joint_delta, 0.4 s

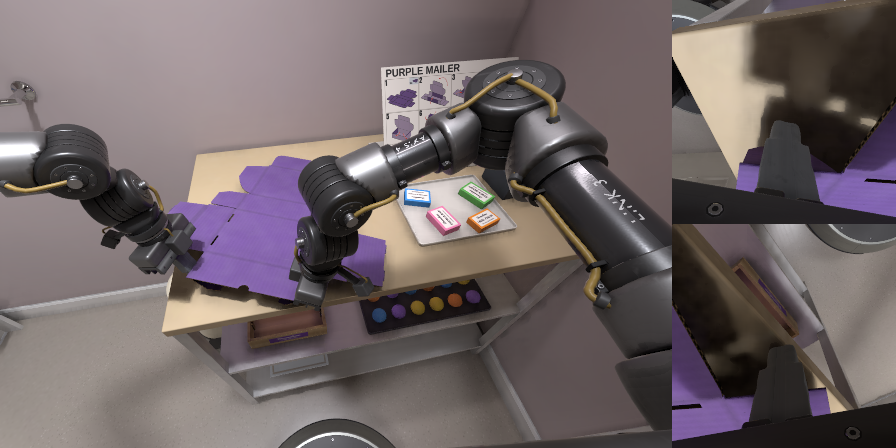R joints 96 1 -108 113 -62 -8 125, 403 33 875, 5 19 -98, -96 27 1, 0. L joints 102 46 -117 111 -59 12 51, 467 270 892, -9 -25 -96, 97 -24 -2, 0. Torso joints 716. Base. Head -4 49. Camera 129 -1 1409, 66 -5 -75, -7 -100 0

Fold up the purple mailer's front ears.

R501528511529509487500500 L495492500505501489509515 B500500500
